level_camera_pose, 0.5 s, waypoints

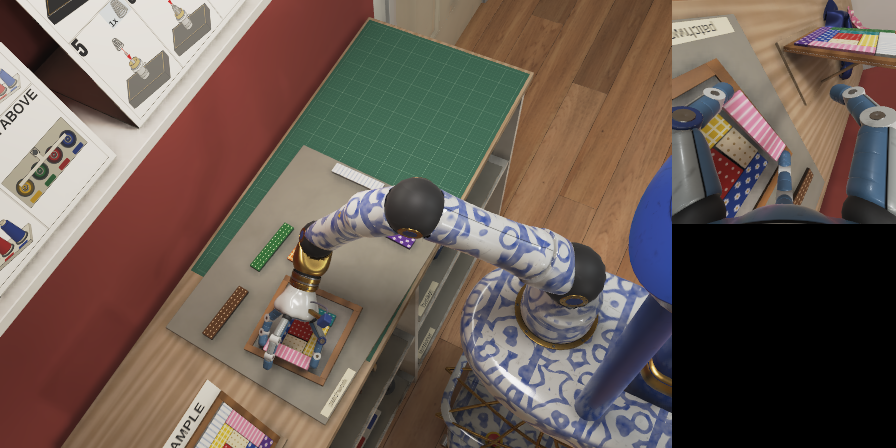R -241 1378 492, -35 57 -74, -91 -41 12, 118, tips 0 -69 146, 56 32 147, -58 35 146. Base. Camera 1447, -8 86 50, 100 9 0
R440845373465557426409459512118t500500500i500500500m500500500 B500500500

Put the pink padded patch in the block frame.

R439847373465557426409460512115t500503500m502498501
